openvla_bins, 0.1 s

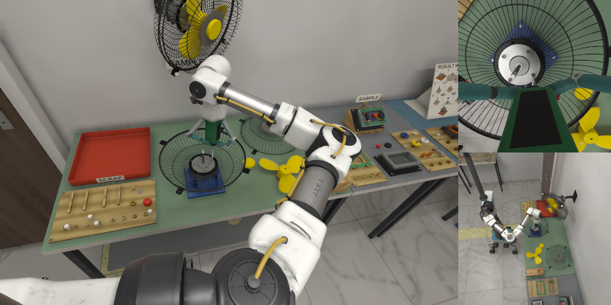R -58 -20 869, -6 69 72, 89 -29 35, 26, tips 0 -20 165, 19 8 166, -14 11 165. Base. Camera 1601, 6 -69 -72

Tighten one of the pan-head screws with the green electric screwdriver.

127 128 128 127 121 121 16 128 128 128 128 128 128 128 128 128 128 128 128
